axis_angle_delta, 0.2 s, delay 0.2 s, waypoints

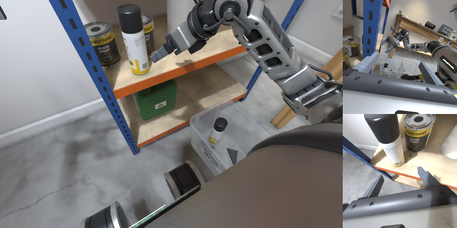R 464 -218 640, 65 32 -69, 45 -89 1, 92. L 427 92 787, -20 -97 -15, -97 17 14, 110. Camera 104 -35 880, 51 -29 -81, -49 -87 0

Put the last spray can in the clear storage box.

right position: 0.4 1.4 1.3; rotation: 0.88 -0.35 0.31 0.4
left position: 0.0 0.0 0.0
